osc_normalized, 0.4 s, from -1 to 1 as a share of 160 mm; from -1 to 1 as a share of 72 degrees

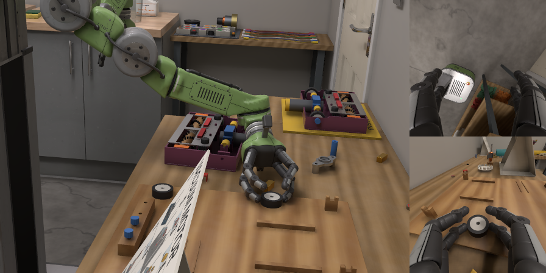R 605 -302 36, 20 -90 -38, -98 -22 1, 28, tips 18 -23 146, 18 22 146, -18 28 147, -18 -27 147. L 90 529 85, 0 0 -100, 92 39 0, 126, tips 18 74 147, 18 -74 147, -18 -74 147, -18 74 147. Base. Camera 557 -1329 524, -9 93 -35, 99 11 4

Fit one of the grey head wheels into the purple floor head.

[-0.002, 0.000, 0.233, 0.004, 0.000, 0.001, 1.00, 0.000, 0.066, -0.025, 0.000, -0.086, -0.035, 0.000, -0.107, -0.051, 0.000, 0.107, -0.050, 0.000, 0.000, 0.000, 0.000, 0.000, 0.000, -1.00, 0.000, 0.000, 0.000, 0.000, 0.000, 0.000, 0.000, 0.000, 0.000, 0.000, 0.000, 0.000, 0.000, 0.000, 0.000]
